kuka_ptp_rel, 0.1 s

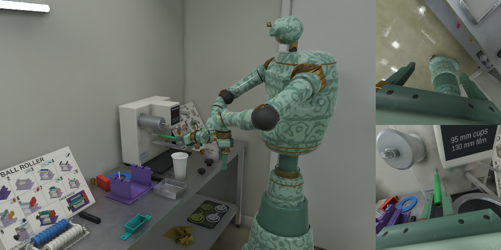R joints 61 14 -111 63 23 -101 -21, 597 -215 957, 84 -50 -23, -51 -86 -1, 17. L joints 68 41 -94 111 93 -94 101, 370 168 973, 0 0 -100, 0 -100 0, 110. Torso joints 478. Base. Camera 556 1419 1520, -2 -96 -28, -100 2 -1

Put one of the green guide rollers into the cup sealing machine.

R: PTP_REL {A1 0.46, A2 -0.77, A3 -0.72, A4 -3.50, A5 -0.73, A6 3.86, A7 -1.22}
R: GRIP(0.0)
